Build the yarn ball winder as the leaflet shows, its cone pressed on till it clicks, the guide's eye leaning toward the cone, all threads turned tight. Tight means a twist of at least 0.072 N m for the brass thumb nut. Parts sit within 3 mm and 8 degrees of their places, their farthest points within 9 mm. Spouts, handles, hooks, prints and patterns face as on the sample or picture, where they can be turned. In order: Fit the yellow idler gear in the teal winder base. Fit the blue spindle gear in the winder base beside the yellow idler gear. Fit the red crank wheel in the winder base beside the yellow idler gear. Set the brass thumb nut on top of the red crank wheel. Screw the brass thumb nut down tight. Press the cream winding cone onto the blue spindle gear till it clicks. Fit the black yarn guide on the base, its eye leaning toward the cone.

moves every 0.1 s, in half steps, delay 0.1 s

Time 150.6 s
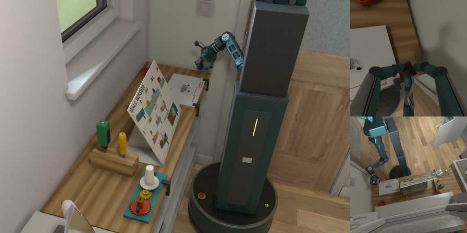C537 R555757715474587541585500553025t500480652i518511652m482511652e615732647

Rm508492496 B453500500
Rm508492496 B448500500
Ri495497498m508492496 B443500500
R500500498m508492496 B438500501
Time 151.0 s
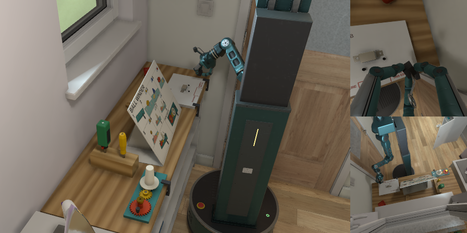C537 R552757695474587541585500553025t500480652i519511652m482511652e612732627

Rm508492496 B435500501
Rm508492496 B432500500
Rm508492496 B431500500
Rm508492496 B428500500
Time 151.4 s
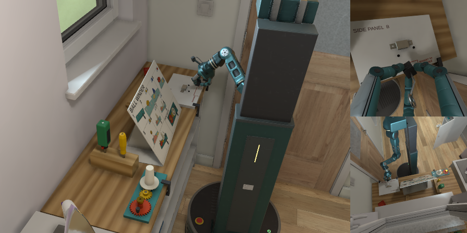C537 R548757668474587541585500553025t500480652i519511652m482511652e609732600

Rm508492496 B427500501
Rm508492496 B426500501
Rm508492496 B427500501
Rm508492496 B428500500
